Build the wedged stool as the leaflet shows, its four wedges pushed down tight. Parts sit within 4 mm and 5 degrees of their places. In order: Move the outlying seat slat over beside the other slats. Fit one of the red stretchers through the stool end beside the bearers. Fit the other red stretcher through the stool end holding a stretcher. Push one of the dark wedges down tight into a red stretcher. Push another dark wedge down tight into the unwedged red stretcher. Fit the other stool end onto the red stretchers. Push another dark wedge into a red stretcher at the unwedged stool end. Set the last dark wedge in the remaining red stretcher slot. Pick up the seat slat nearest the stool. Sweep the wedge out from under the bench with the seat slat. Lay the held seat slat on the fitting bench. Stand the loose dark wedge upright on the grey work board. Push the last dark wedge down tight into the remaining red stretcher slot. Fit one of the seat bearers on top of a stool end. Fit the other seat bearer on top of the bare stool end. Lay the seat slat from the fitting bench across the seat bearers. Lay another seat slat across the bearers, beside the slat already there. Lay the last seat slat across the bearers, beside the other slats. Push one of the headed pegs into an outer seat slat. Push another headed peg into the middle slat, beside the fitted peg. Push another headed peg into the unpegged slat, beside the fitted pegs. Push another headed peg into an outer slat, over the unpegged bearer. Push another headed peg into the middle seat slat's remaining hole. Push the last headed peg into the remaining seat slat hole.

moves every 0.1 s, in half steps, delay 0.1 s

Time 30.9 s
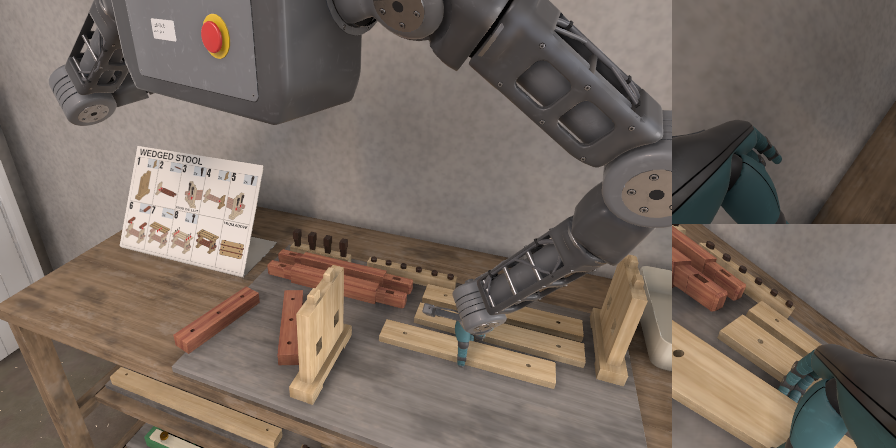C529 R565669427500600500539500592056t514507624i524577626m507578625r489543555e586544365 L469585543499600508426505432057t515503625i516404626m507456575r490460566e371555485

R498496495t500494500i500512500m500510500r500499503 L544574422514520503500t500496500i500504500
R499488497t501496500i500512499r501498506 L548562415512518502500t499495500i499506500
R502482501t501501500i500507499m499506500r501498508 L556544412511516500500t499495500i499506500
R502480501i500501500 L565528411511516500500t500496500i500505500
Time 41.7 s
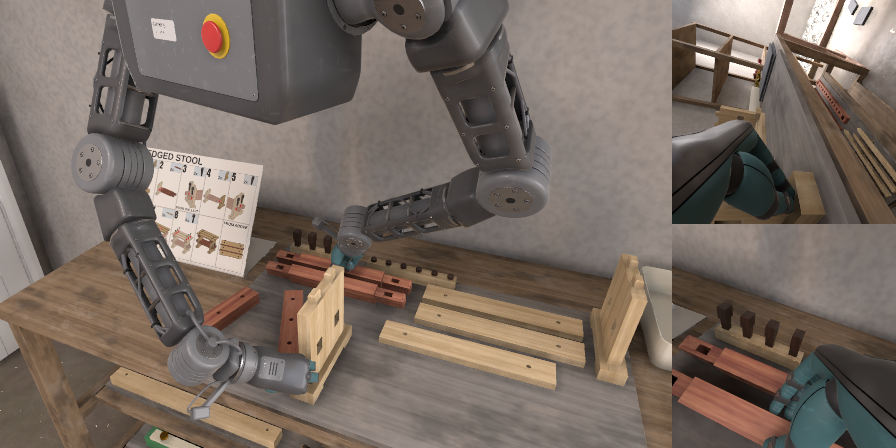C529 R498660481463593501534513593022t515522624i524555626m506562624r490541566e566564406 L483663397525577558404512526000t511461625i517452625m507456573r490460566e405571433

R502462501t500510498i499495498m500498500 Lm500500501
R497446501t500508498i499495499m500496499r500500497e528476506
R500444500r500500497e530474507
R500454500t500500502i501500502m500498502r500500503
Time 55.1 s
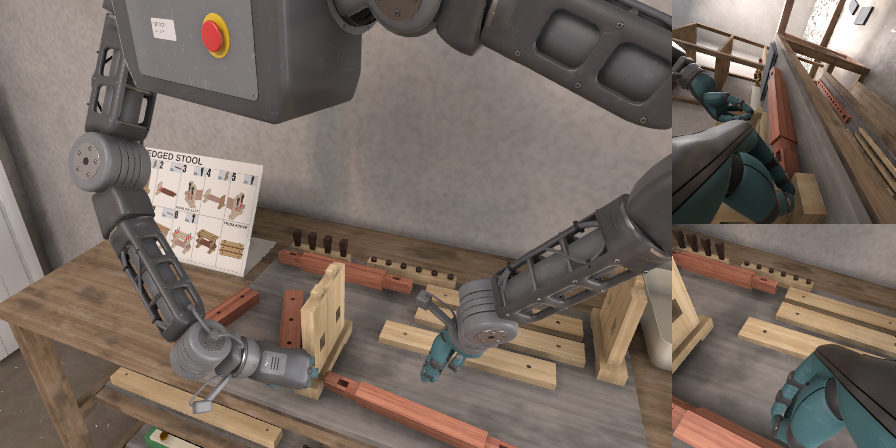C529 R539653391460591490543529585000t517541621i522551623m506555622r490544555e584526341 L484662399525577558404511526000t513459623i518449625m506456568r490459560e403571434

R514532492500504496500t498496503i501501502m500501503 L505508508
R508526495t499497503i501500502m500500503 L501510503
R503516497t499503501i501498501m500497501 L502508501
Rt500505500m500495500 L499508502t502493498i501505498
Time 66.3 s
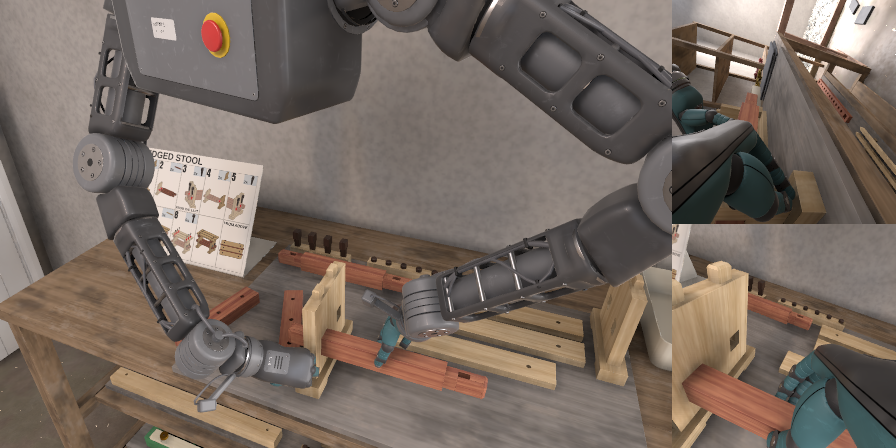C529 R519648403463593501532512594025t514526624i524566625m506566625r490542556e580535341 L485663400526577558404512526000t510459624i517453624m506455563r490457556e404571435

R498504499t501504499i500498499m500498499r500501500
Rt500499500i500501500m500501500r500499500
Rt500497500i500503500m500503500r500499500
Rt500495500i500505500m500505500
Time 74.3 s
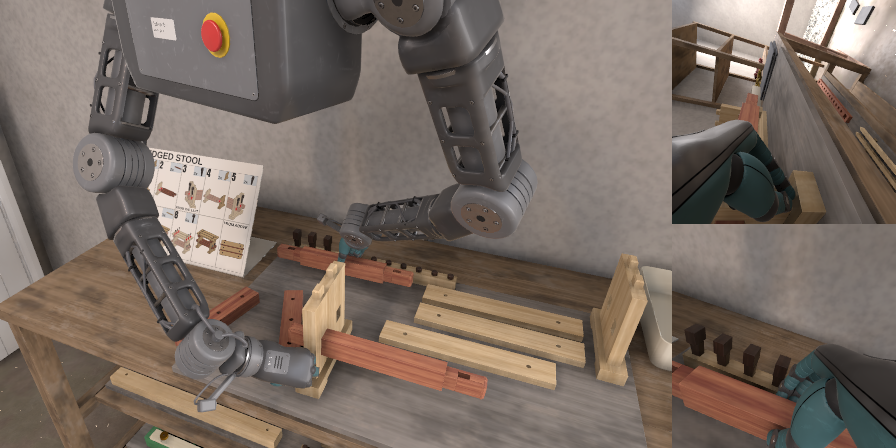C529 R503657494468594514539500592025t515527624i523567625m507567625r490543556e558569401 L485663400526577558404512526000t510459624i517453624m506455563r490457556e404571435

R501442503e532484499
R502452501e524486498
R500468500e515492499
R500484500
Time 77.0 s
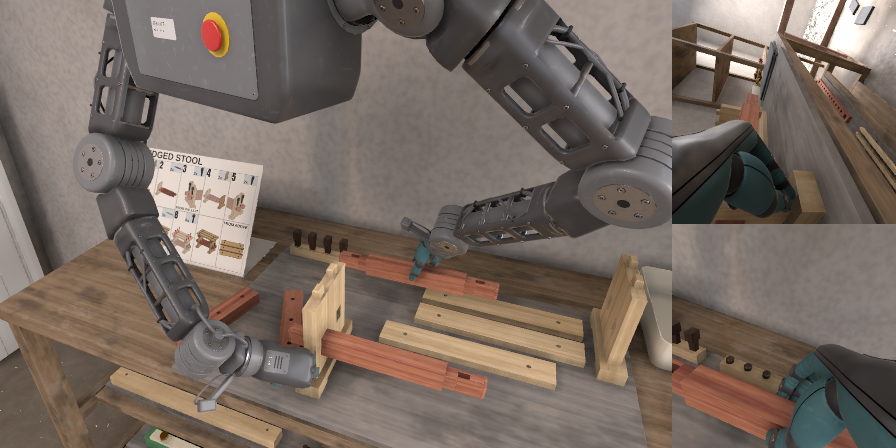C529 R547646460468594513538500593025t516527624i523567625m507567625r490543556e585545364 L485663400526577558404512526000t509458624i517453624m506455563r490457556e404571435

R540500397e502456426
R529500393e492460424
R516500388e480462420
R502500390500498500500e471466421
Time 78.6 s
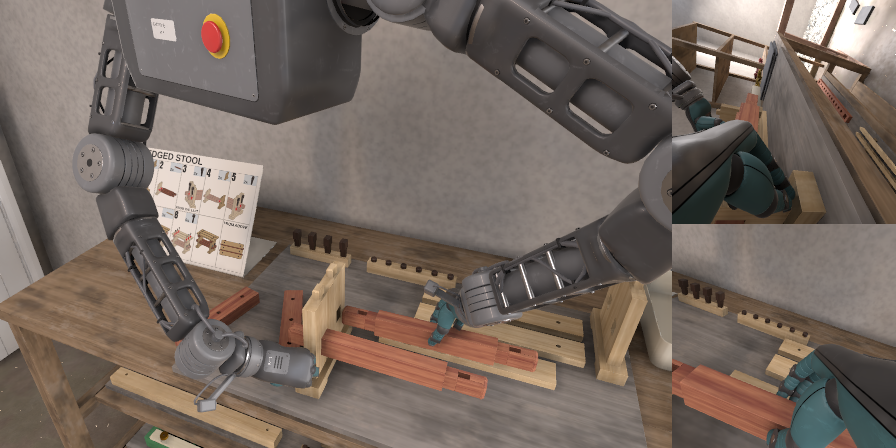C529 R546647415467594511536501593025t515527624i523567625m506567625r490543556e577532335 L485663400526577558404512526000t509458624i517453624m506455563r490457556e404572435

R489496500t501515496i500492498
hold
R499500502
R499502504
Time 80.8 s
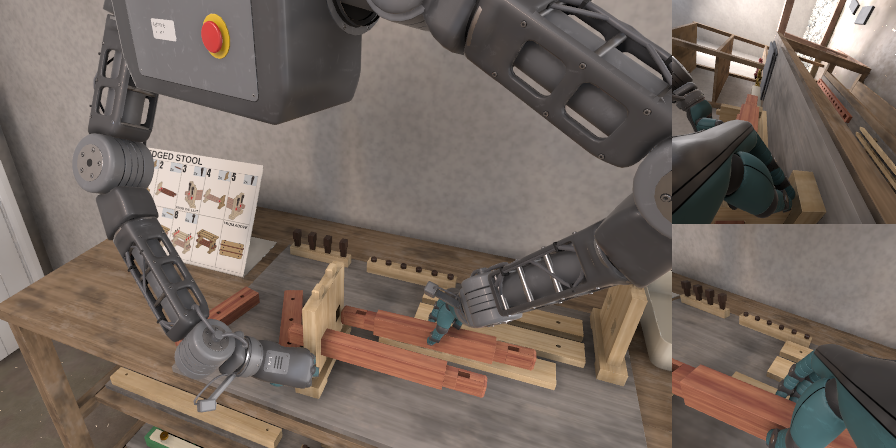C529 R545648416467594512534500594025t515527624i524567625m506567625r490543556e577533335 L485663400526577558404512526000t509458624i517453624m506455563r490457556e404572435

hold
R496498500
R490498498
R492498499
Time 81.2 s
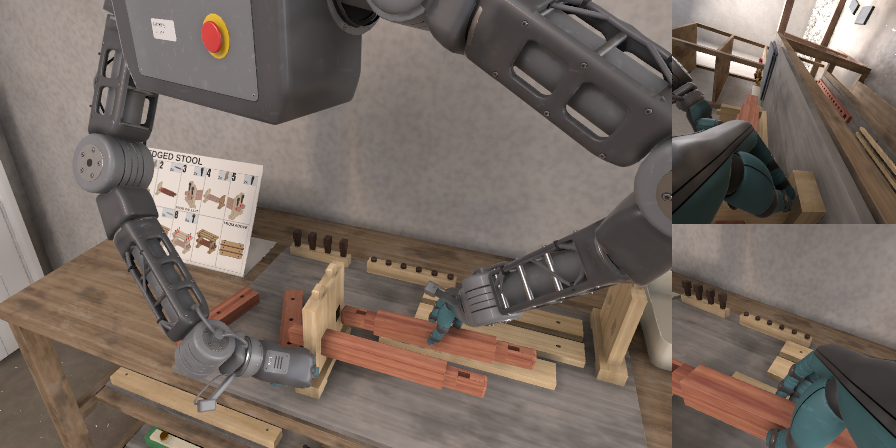C529 R545648416467594512534500594025t515527624i524567625m506567625r490543556e577533335 L485663400526577558404512526000t509458624i517453624m506455563r490457556e404572435

R496498500
R499498504
R497502503
R497502503
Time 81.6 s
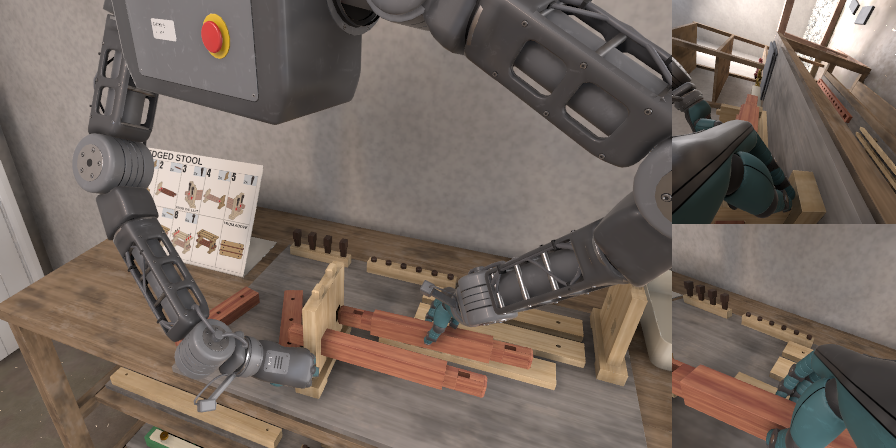C529 R544648416467594512534500594025t515527624i524567625m506567625r490543556e577533336 L485663400526577558404512526000t509458624i517453624m506455563r490457556e404572435

R497502503
R497500503
R495500502
R493498502
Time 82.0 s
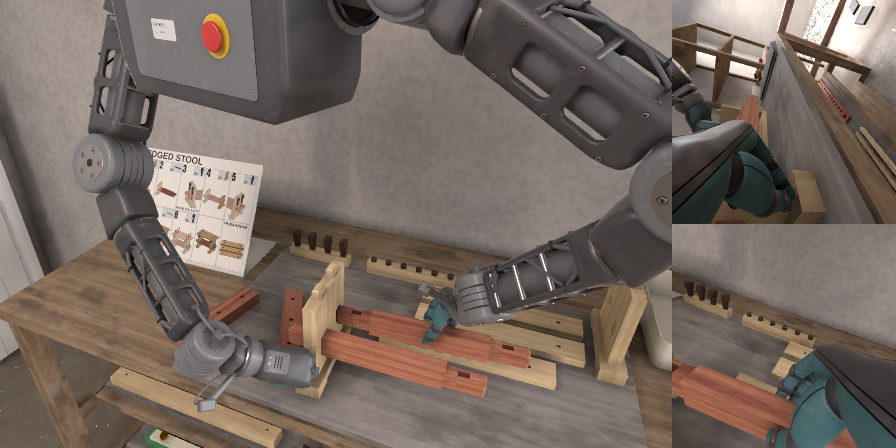C529 R543648417467594512534500594025t515527624i524567625m506567625r490543556e576534336 L485663400526577558404512526000t509458624i517453624m506455563r490457556e404572435

R495498502
R497498501
hold
R500498500
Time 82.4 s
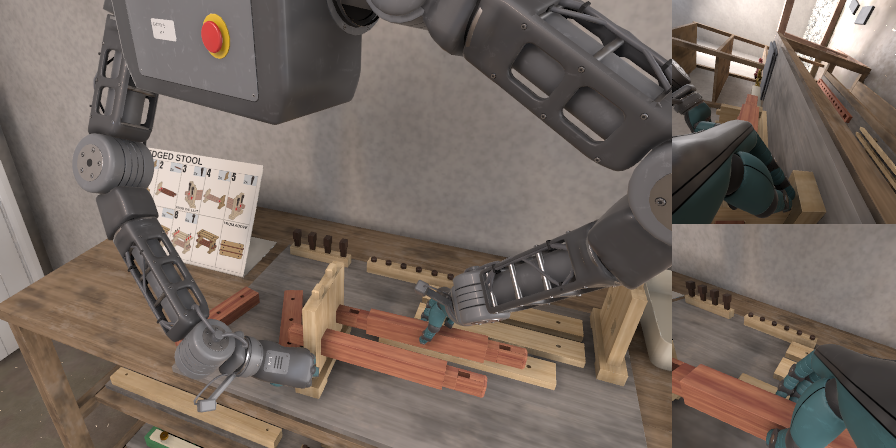C529 R542648417467594512534500594025t515527624i524567625m506567625r490543556e576534336 L485663400526577558404512526000t509458624i517453624m506455563r490457556e404572435

hold
R497498501
R490498503501500498500
R482496508
R477496511
R474498512501498498500
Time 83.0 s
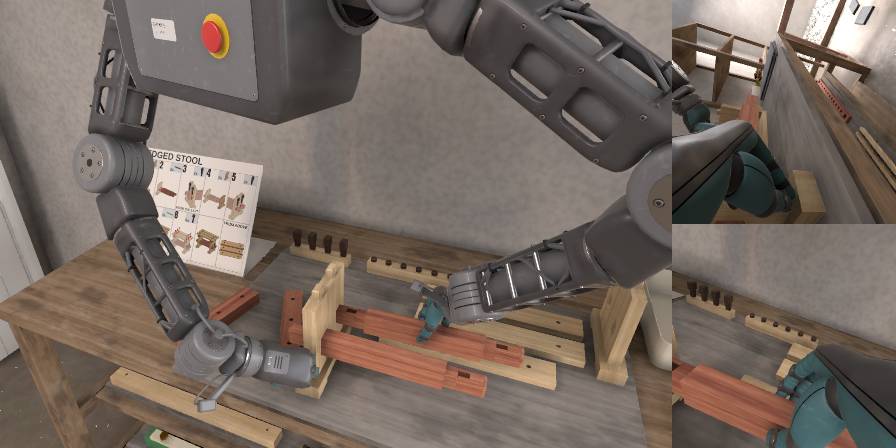C529 R539648418468594512534500594025t515527624i524567625m506567625r490543556e576536336 L485663400526577558404512526000t509458624i517453624m506455563r490457556e404572435

R468498512
R464498512500500500500
R464498512
R470498512
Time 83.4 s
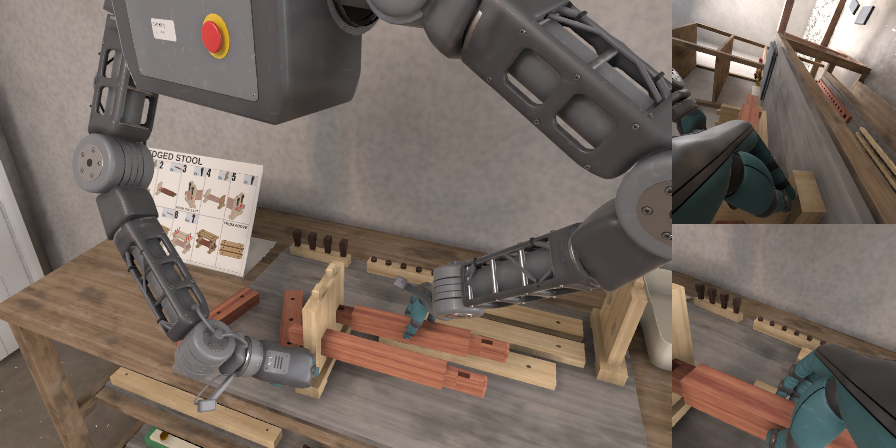C529 R532648420468594512534499594025t516527624i524567625m506567625r490543556e574539338 L485663400526577558404512526000t509458624i517453624m506455563r490457556e404572435

R478498509
R485498507e499508508
R488498504e502504507
R490498503
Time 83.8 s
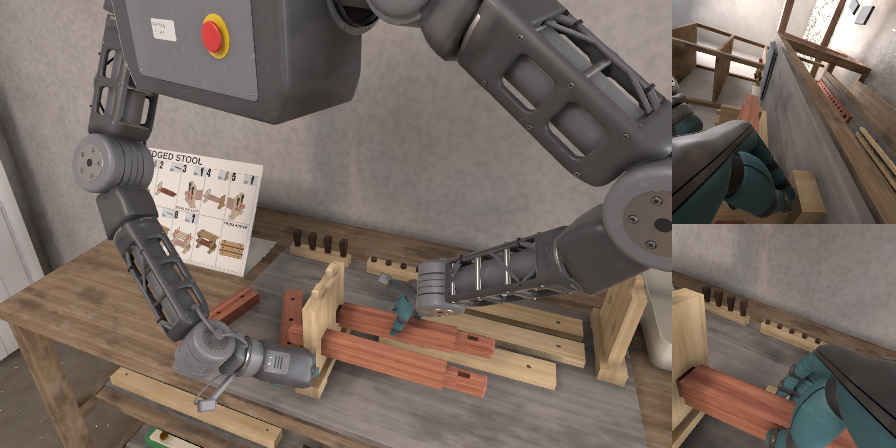C529 R528647422468594512533499594025t515527624i524567625m506567625r490543556e574541339 L485663400526577558404512526000t509458624i517453624m506455563r490457556e404571435

R493496502
R495494502i498491498
hold
hold
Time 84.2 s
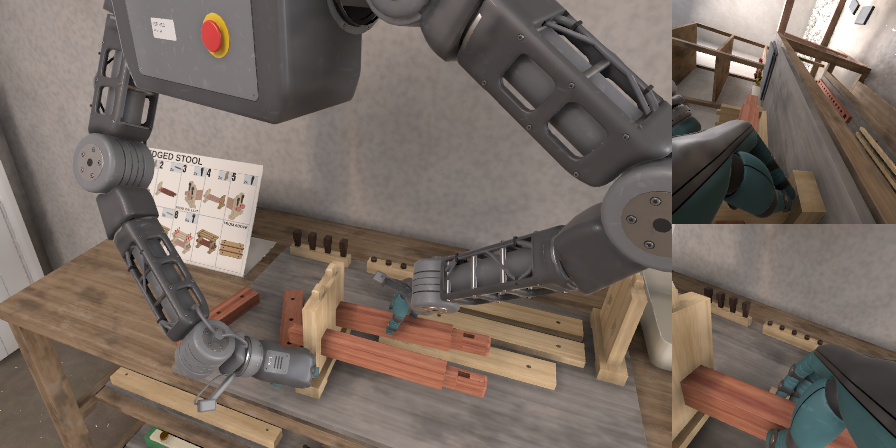C529 R527647422468594512534499594025t515527624i524567625m506567625r490543556e574541339 L485663400526577558404512526000t509458624i517453624m506455563r490457556e404571435

hold
L497504503
L497500503
L496496500
L494492498
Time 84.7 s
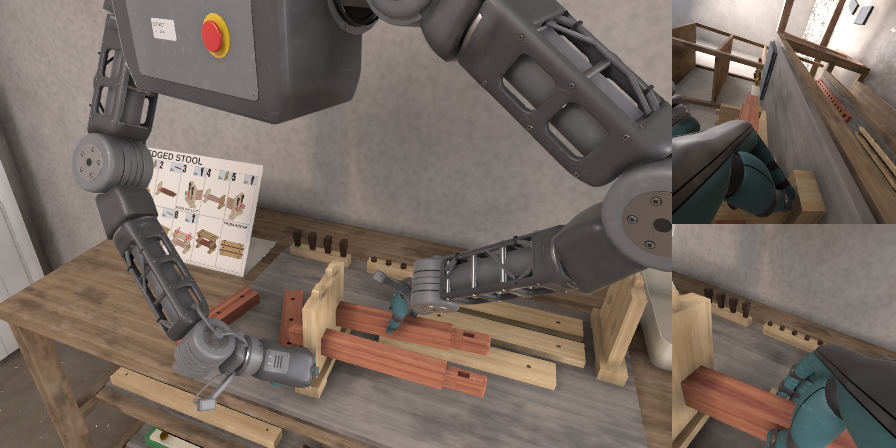C529 R526647423468594512533499594025t515527624i524567625m506567625r490543556e574541339 L484663400525578558404511526000t509458624i517453624m506455563r490457556e403571435

L495488496t507491497i501505498m500501503r500501502
L491484495i501506498
L484472490t507490497
L473460486t506489497i501509497
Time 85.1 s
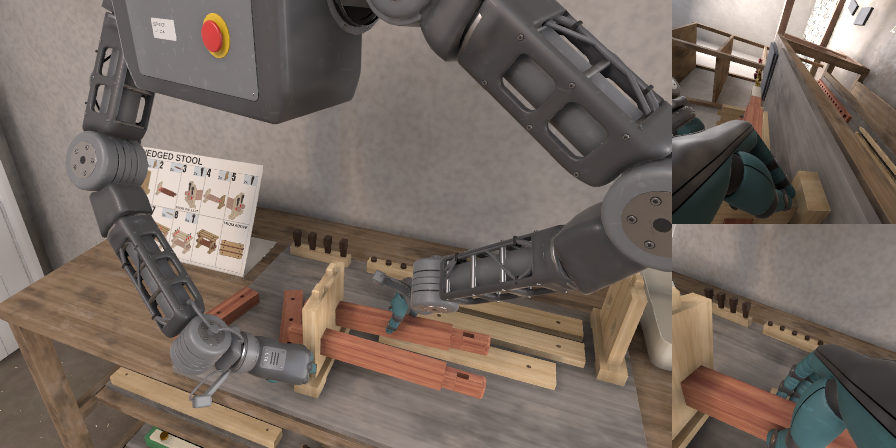C529 R526647423468594512533499594025t515527624i524567625m506567625r490543556e574541339 L483659399525578558404511526000t510457624i518451625m506456565r490458558e400570435

L455442483t506497499i500502499m500500502r500500502
L441428487t505511500i498487501m500501505r500501505
L429422497t505519500i497476501m500501508r500502507
L426424511t504519500i497475501r500501506
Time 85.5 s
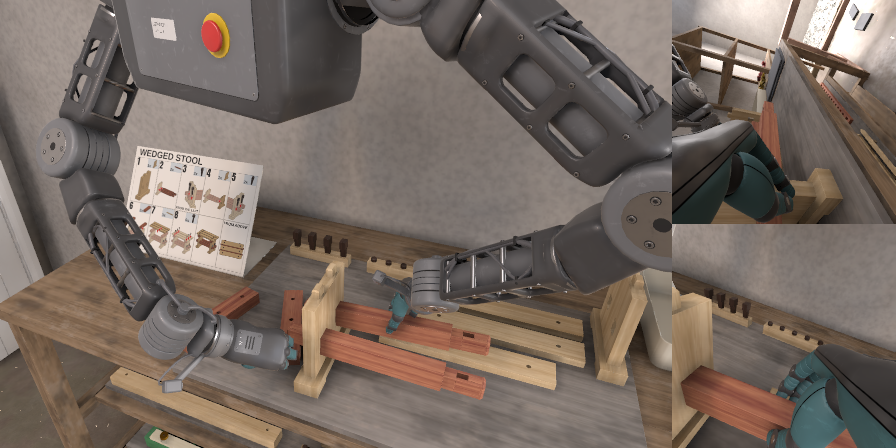C529 R526647422468594512533499594025t515527624i524567625m506567625r490543556e574541339 L471645396525578557404511527001t514466624i516442626m506457570r490459563e386564437

L434434535498496499500i499485499
L450448556496490499500
L469464572491480495500m500500501
L484478577485470494500
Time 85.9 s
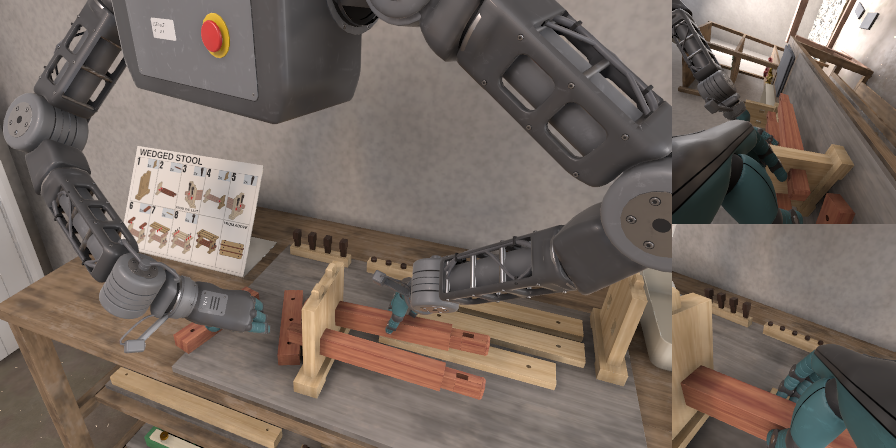C529 R526647423468594512533499594025t515527624i524567625m506567625r490543556e574541339 L460633406522580556403513519022t515479624i515427625m506457574r490459566e372557447

L495490588483466494500
L503494597483466494500
L508496605483466494500
L509498608483466494500
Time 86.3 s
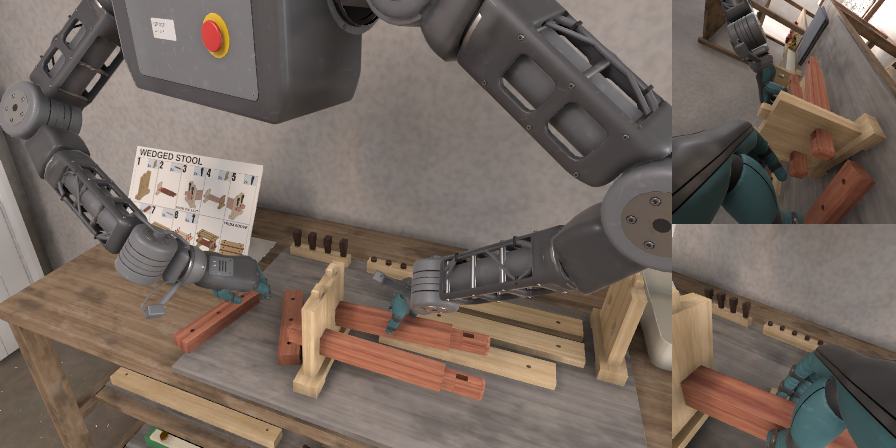C529 R526647423468594512533499594025t515527624i524567625m506567625r490543556e574541339 L459632426512586549402518493022t515479624i515427625m506457574r490459566e367554455

L509500610483466494500
L506498611481468493500
L507498609481468493500
L507498609482466496500
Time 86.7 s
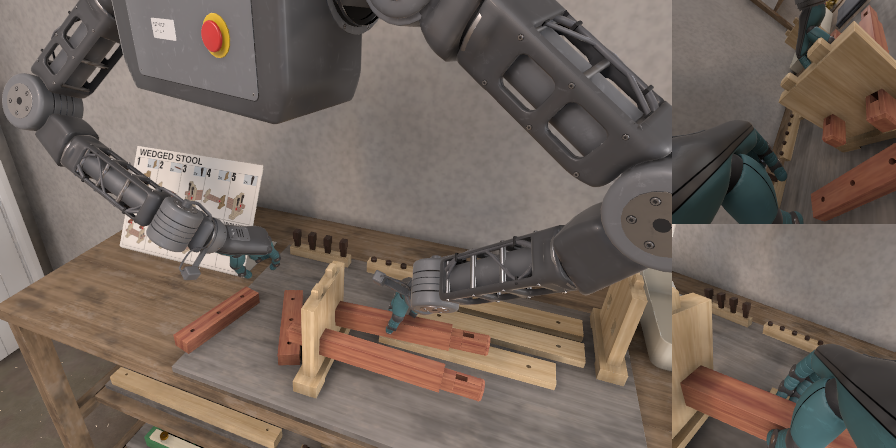C529 R526647423468594512533499594025t515527624i524567625m506567625r490543556e574541339 L461632448506592539408520467022t515479624i515427625m506457574r490459566e365552464

L507500609482466496500
L506500611483466494500
L509500610481466493500
L513502605481466495500
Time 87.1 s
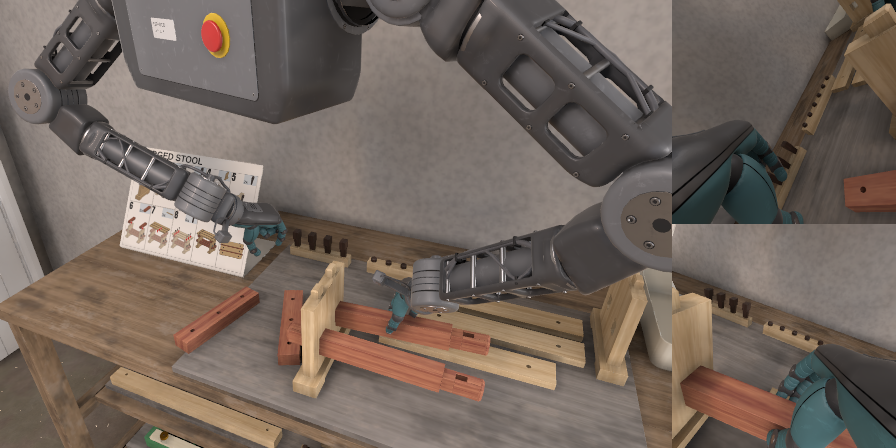C529 R526647423468594512533499594025t515527624i524567625m506567625r490543556e574541339 L462632471501596527419517443022t515479624i515427625m506457574r490459566e364550472

L518508601482468496500
L523514598483468494500
L534520600483470494500e531526526
L542526599485470494500e542536526
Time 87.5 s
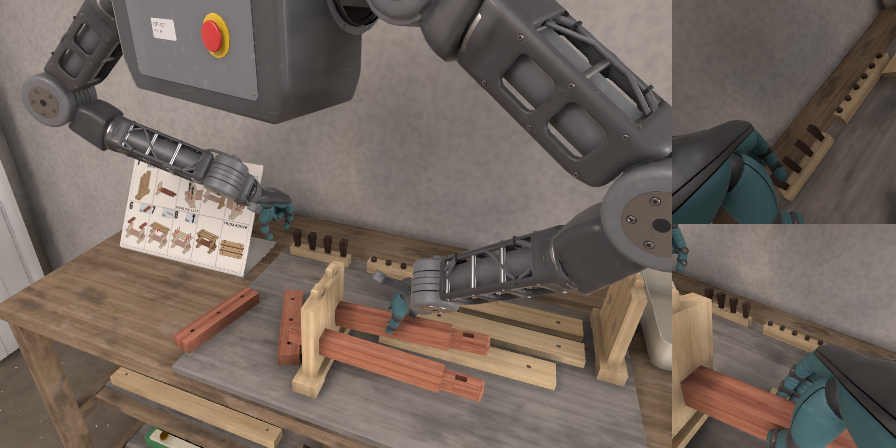C529 R526647422468594512533499594025t515527624i524567625m506567625r490543556e574541339 L467635491500599514435511424022t515479624i515427625m506457574r490459566e368553477

L551532598484472496500
L555538588484474496500
L555538582487476495500
L550534572489476496500
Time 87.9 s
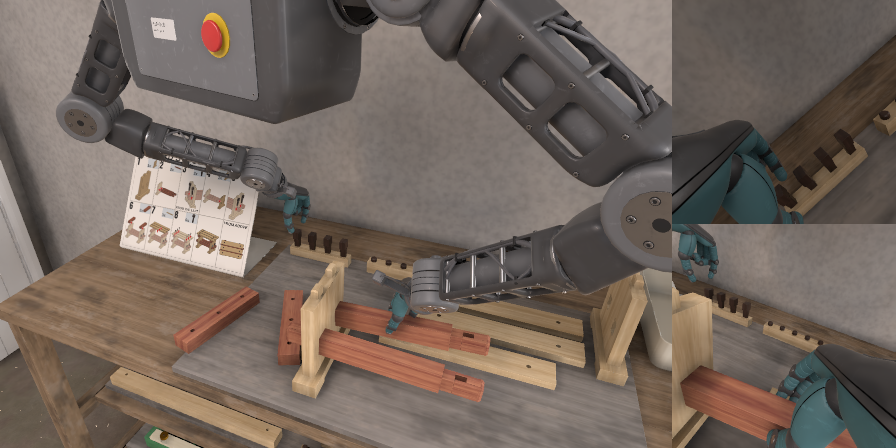C529 R526647423468594512533499594025t515527624i524567625m506567625r490543556e574541339 L478643510501600504452504413022t515479624i515427625m506457574r490459566e380563481

L539526555491482497500
L526518539492488497500
R500498500 L512510519496494499500
L504504506
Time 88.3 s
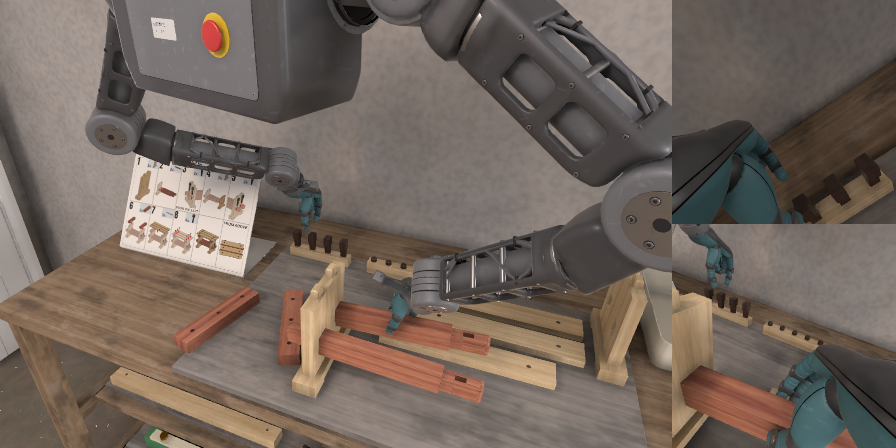C529 R526647423468594512533499594025t515527624i524567625m506567625r490543556e574541339 L484647519503600498461499408022t515479624i515427625m506457574r490459566e388568482

hold
hold
L495518496
L492536493502500501500e506504496
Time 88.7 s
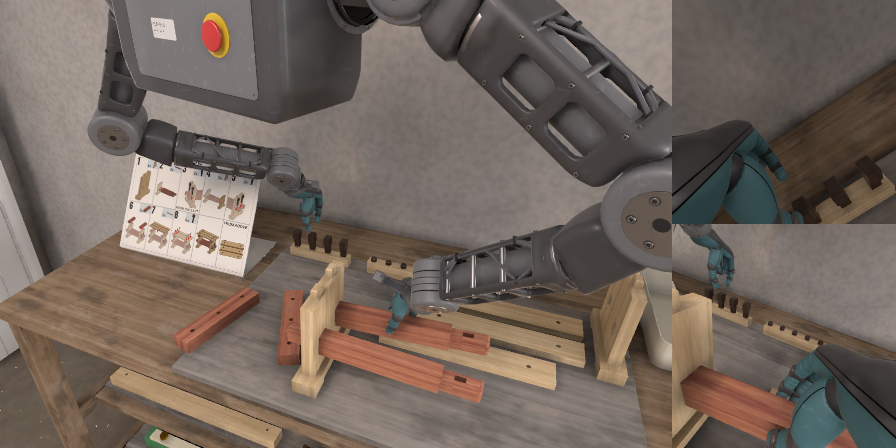C529 R526647423468594512533499594025t515527624i524567625m506567625r490543556e574541339 L484648519503600498461500408022t515479624i515427625m506457574r490459566e388568482

L494544493
L497538497
L498534499
L500534500t501495500i500503500
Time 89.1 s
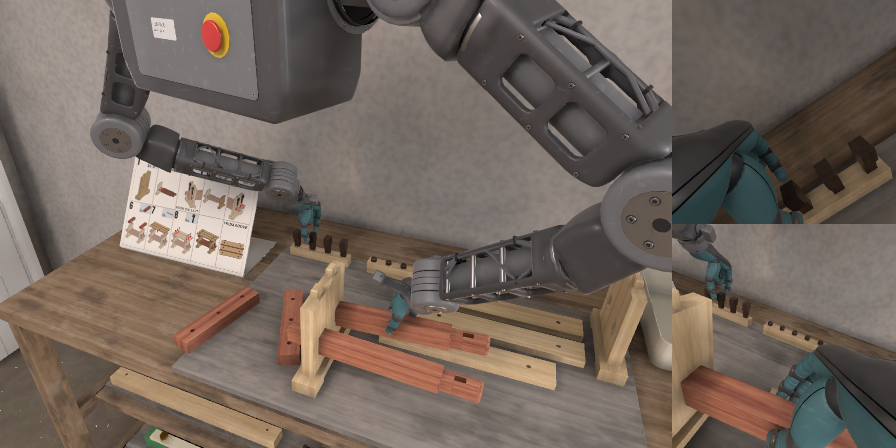C529 R526647423468594512533499594025t515527624i524567625m506567625r490543556e574541339 L483657518503600499461500408022t515479624i515427625m506457574r490459566e390569480

L502532501
L501530498t500495500
L500520500t500496500i500503500
Lt500497500
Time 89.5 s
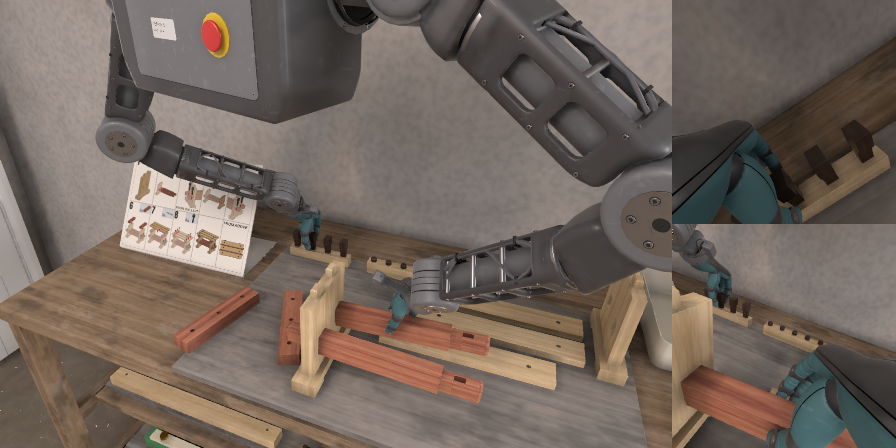C529 R526647423468594512533499594025t515527624i524567625m506567625r490543556e574541339 L483662518503600499461500408015t515474624i515430625m506457574r490459566e393571479

Lt500497500i500503500
Lt500497500i500503500
Lt500497500
Lt500497500i500503500
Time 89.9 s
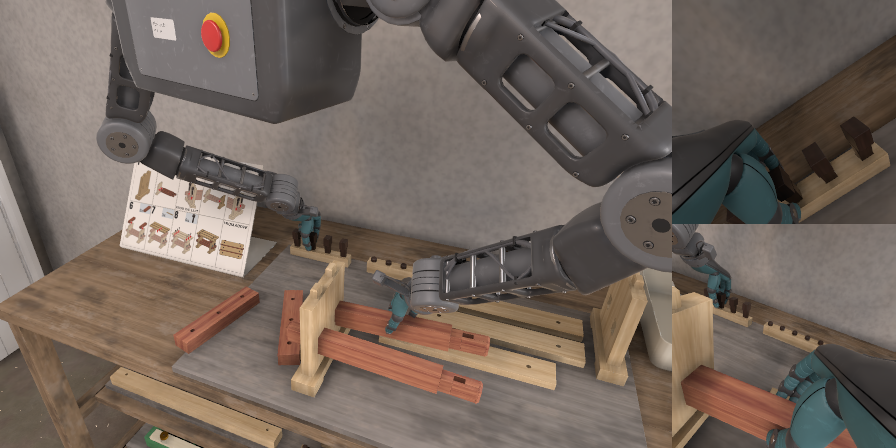C529 R526647423468594512533499594025t515527624i524567625m506567625r490543556e574541339 L483663518503600499461500408010t515470624i516433625m506457574r490459566e393571479

Lt500497500i500503500
Lt500497500i500503500
Lt500497500i500503500
Lt500497500i500503500
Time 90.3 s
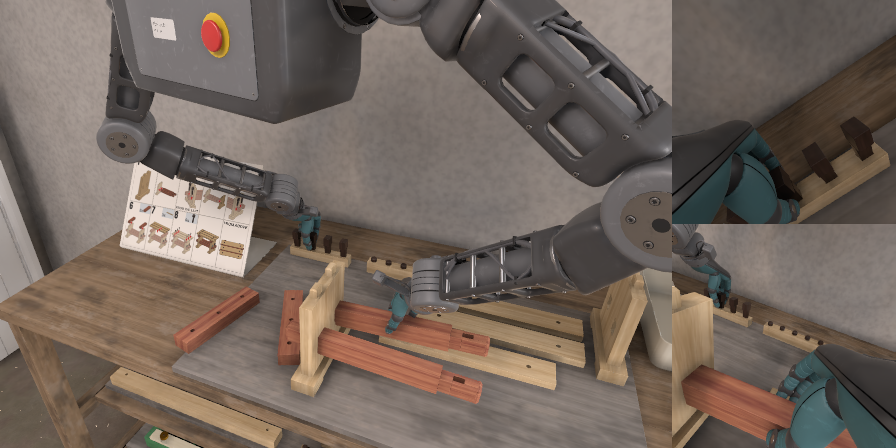C529 R526647423468594512533499594025t515527624i524567625m506567625r490543556e574541339 L483663518503600499461500408005t516467624i516437625m506457574r490459566e393571479

Lt500497500i500503500
Lt499496500i500504500
Lt499501500
Li500504500
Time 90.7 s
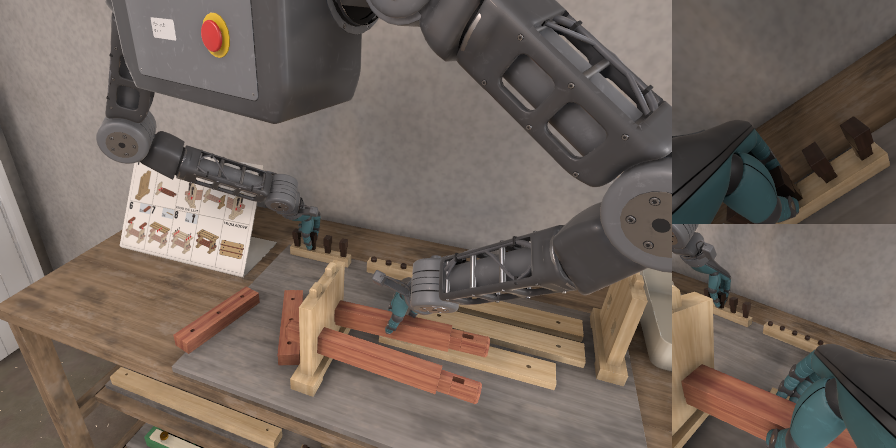C529 R526647423468594512534499594025t515527624i524567625m506567625r490543556e574541339 L483663518503600499461500408002t515466625i516441625m506457574r490459566e393571479

Lt500502500i500504501
L500498500i500504500
L501488498t501495499i501503499m500500499
L501478498t501490497i502508496m500500497r500500498
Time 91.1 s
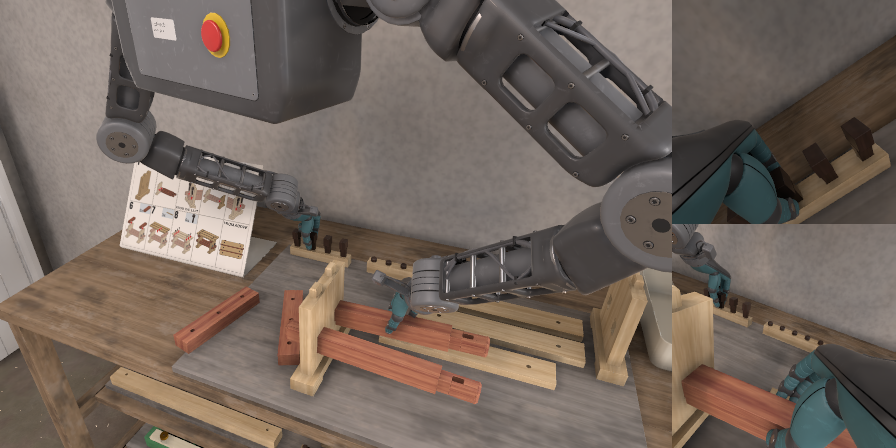C529 R526647423468594512534499594025t516527624i524567625m506567625r490543556e574541339 L483661518503600499461500408003t515467625i516441626m506457574r490459566e393571479

L500472500t501484495i502513494r500500497
L501468503i502516494m500500497
L501458503500500500500m500500497r500500497
L501446503t502485495i503514495m500500497r500500497e483488513
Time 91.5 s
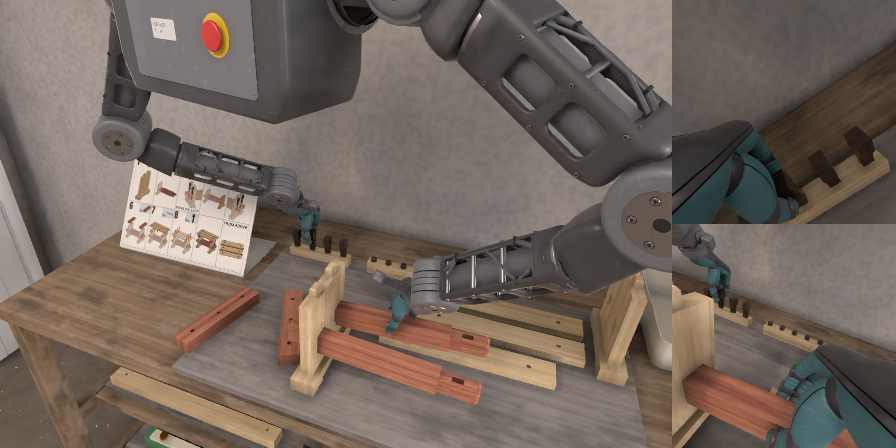C529 R526647422468594512534499594025t516527624i524567625m506567625r490543556e574541339 L483656517503600499461500408002t515466624i516441625m507456571r490459563e390570480

Rt501515496 L503444503i502514495m500500497e482488515
L499452502m500500497r500500497e485490512
L499476497e492494505
L499492497m500500497r500499497e499498502
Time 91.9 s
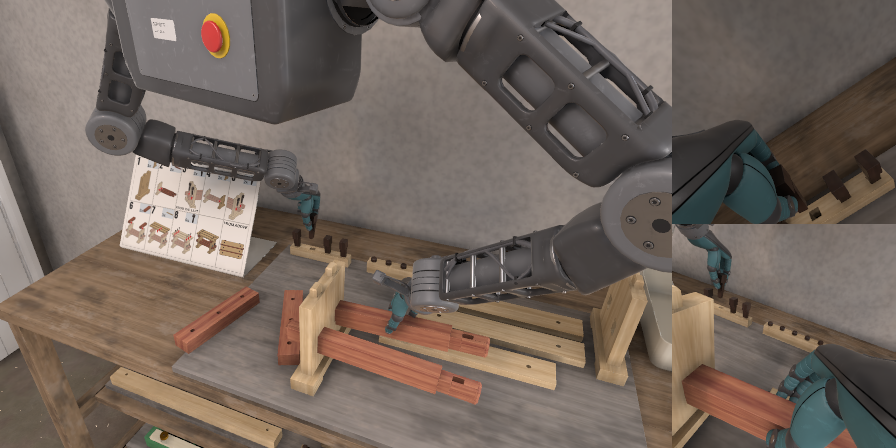C529 R526647423468594512534499594025t516527624i524567625m506567625r490543556e574541339 L483647518503600499461500408000t515464624i516444625m507456567r490459559e387567482

Le502500501
Lm500500497r500499498
L500500496i502510496r500499498
L491492479501500498500t501489497i501509497m500499498
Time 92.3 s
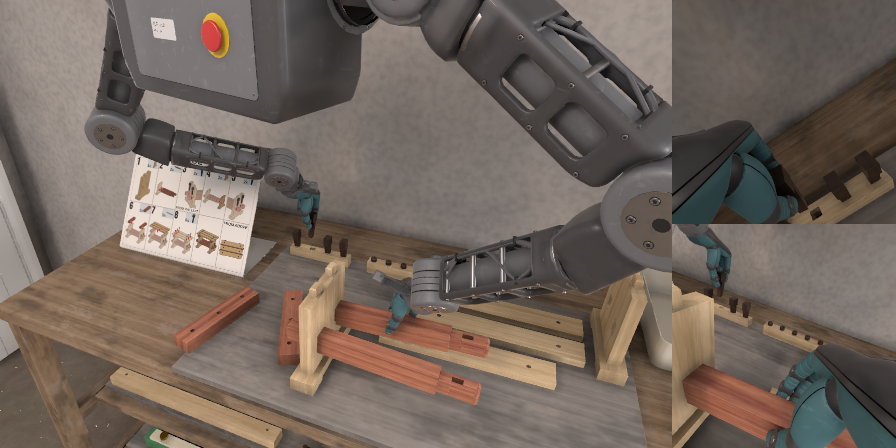C529 R526647423468594512534499594025t516527624i524567625m506567625r490543556e574541339 L483647517503600499461500408000t515464624i516444625m507456564r490458557e387567482

L481484454500498496500t501490497i501508497r500499499
L468476431498498493500t501491498i501507498
L462470413498498493500e450474462
L457468403498498493500t501492498i501507498e447468459
